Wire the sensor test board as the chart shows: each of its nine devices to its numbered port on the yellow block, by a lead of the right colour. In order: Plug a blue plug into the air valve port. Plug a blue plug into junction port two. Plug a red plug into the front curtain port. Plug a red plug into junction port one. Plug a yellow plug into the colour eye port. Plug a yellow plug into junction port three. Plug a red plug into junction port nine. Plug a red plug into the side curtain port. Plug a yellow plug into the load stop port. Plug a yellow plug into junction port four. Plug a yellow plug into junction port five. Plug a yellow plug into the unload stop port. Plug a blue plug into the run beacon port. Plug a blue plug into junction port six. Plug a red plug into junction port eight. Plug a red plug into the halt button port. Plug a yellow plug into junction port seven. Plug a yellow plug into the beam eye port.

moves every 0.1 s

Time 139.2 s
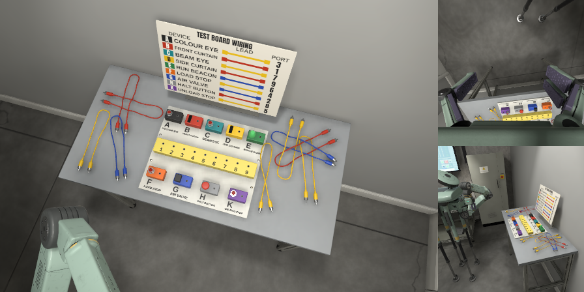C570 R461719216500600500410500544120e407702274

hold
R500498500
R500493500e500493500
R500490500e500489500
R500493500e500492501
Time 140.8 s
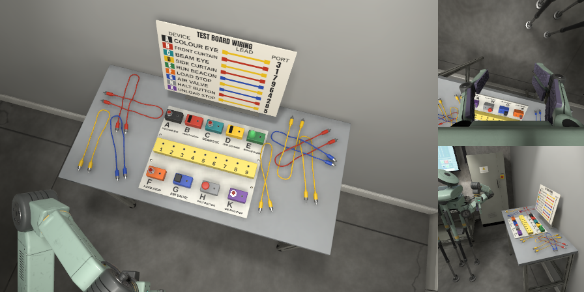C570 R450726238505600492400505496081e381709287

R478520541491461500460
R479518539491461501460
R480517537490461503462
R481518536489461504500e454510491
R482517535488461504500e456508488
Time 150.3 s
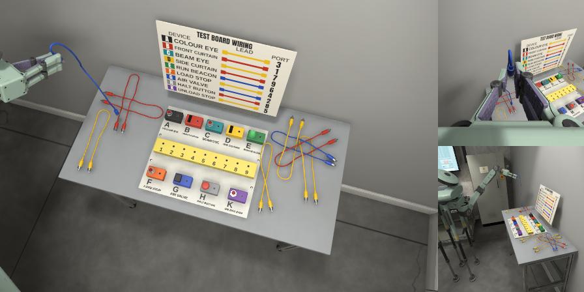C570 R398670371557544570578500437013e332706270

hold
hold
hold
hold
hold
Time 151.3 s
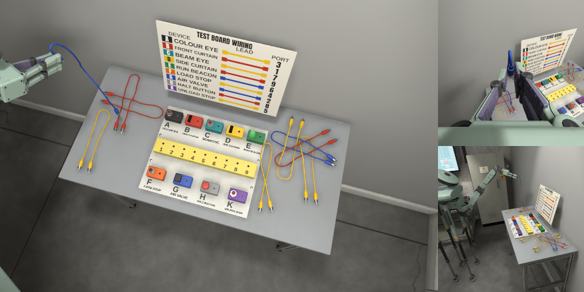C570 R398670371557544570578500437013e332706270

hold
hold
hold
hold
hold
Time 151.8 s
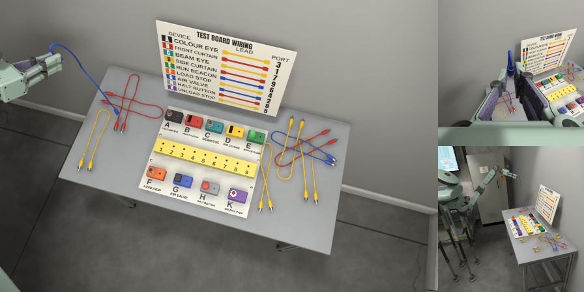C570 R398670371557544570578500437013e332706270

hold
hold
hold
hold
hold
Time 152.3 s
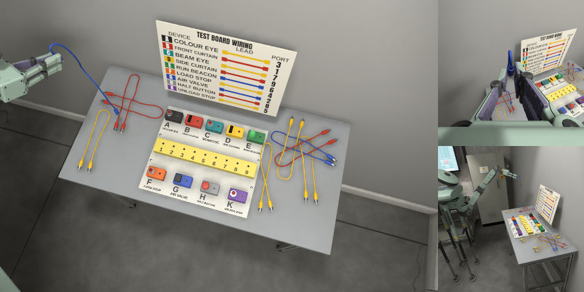C570 R398670371557544570578500437013e332706270

hold
hold
R498504492500504500500
R496509483500509500500
R495510480500510500500
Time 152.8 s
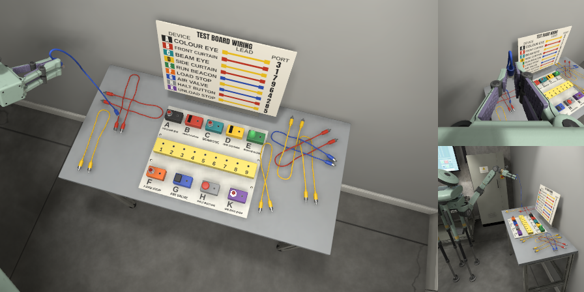C570 R398672367561543566574500432013e329709270

R496510481499510500500
R497510480499510500500
R496510480500510500500
R495510480500510500500
R496510480499510500500
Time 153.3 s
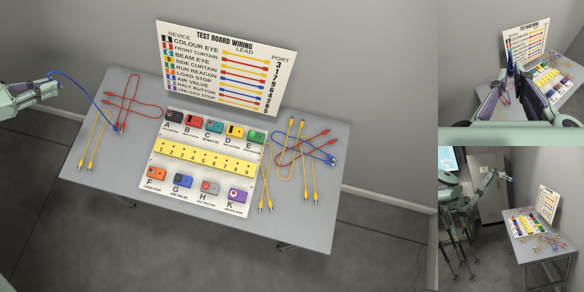C570 R395678356572543554560500420013e322717269

R496510480499510500500
R496510480500510500500
R496510480500510501500
R496510482499509501500
R498511489499506500500
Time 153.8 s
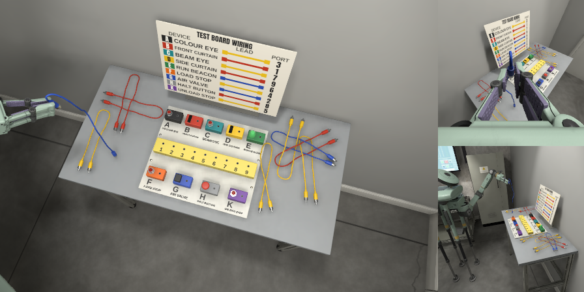C570 R393683345580544541545500411013e317724268

R500511496
R501511499
R503510499
R505511498
R508512497500499500500
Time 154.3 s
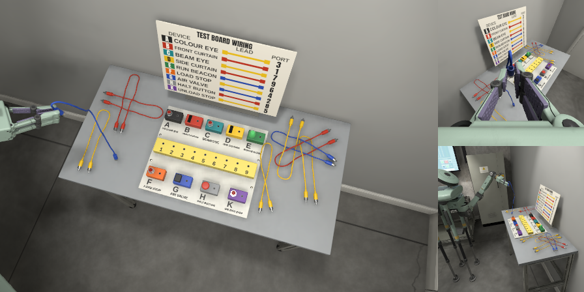C570 R394688344581544539543500410013e315729267

R516516493498496501500
R525522488495491503500
R534528485492485505500
R540532484490479506500
R545536484489473507500e506456487
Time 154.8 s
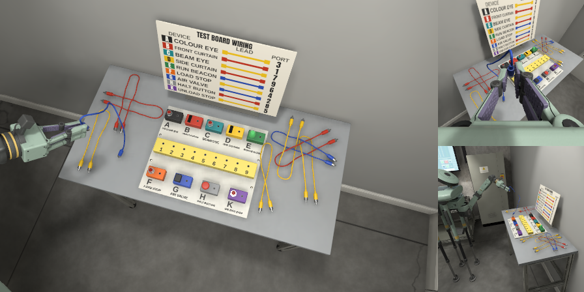C570 R409702337567554550563494422013e312725262

R545538485489468508500e522450498
R545538487490465507500e541459518
R545538488492462506500e559472536
R543536489496461505500e574485545
R544534488498461505500e587489543
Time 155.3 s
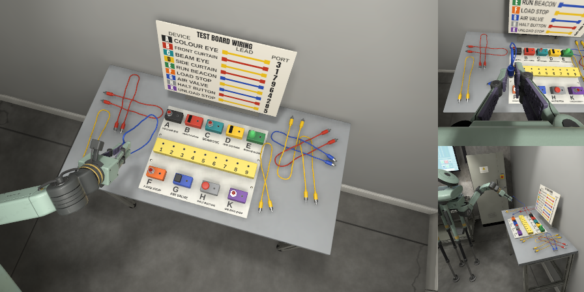C570 R434724330518570569598495480013e337706274

R544534487501462504500e593485530
R545534486503463504500
R545534486505466504500
R546535486506470504500
R545537486506477503500e584516498
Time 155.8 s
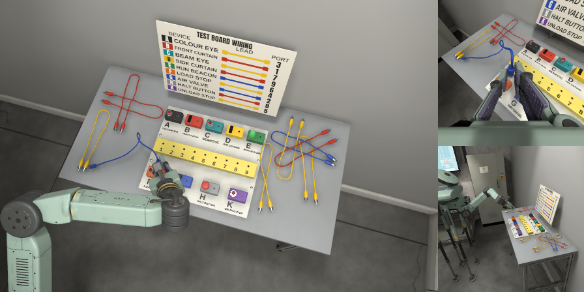C570 R458743323465565568589501545013e389704283

R542538487505484503500e570513490
R533536490503491501500e553508488
R523533493501497500500e530510494
R511528497
R505524499
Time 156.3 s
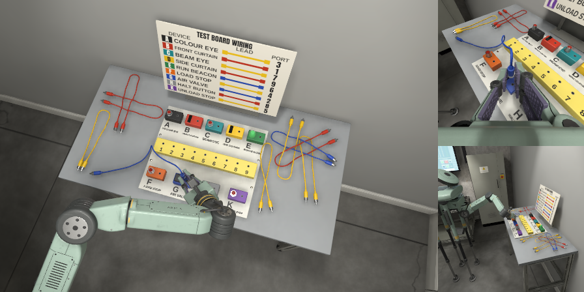C570 R473761318452560565581501559013e413710279

R501515499
hold
hold
hold
R500500501
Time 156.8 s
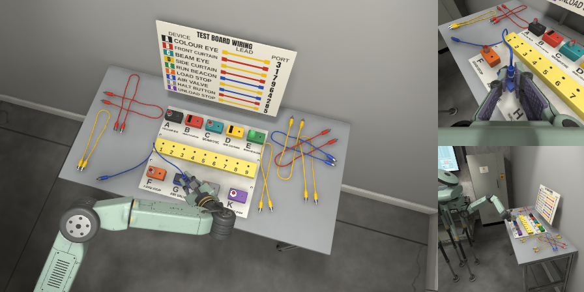C570 R474765318453560564581501558013e414712280

hold
hold
hold
hold
hold
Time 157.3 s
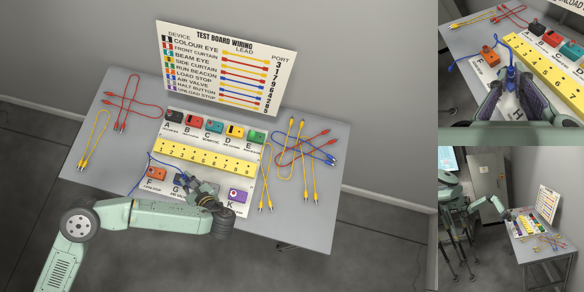C570 R474765318453560564581501558013e414712280

hold
hold
hold
hold
hold
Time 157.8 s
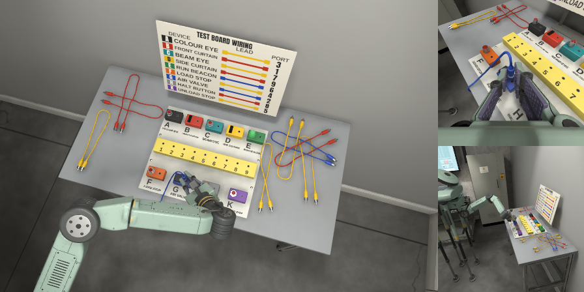C570 R474765318453560564581501558013e414712280

hold
R503505498502499501500
R505510497504499501500
R504510498
R501507500
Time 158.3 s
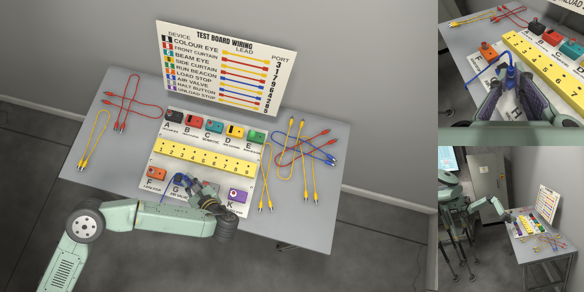C570 R475768317452557566581500559013e416714280

R500506500
R500506500
R500504500
hold
R500502500
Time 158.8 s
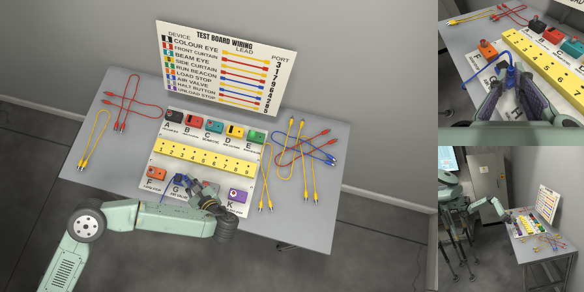C570 R475770317452557566581499559013e417715280

hold
hold
hold
hold
hold
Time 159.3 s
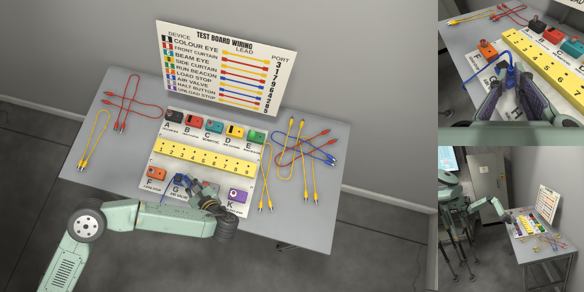C570 R475770317452557566581499559013e417715280

hold
hold
hold
R500503500
R500507501
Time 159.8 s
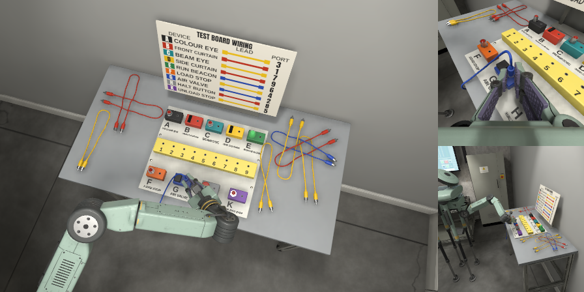C570 R475771317452557566581499559013e417715280

R500511501
R500513501
R500513501
R500511501498500500500
hold
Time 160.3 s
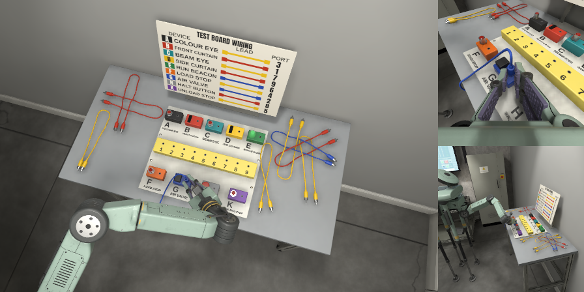C570 R475773317451557567580499559013e418717280

R499503502
R499500502
R499497502
R499496501
R499495501
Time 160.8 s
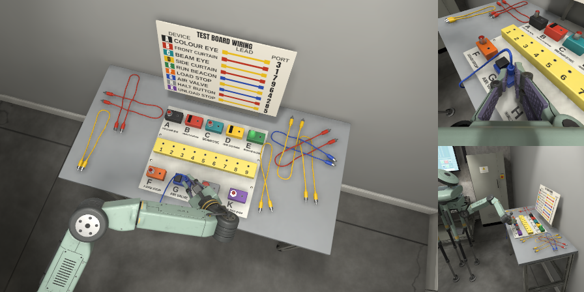C570 R475773317452558565581500559013e417717280

hold
hold
hold
hold
hold
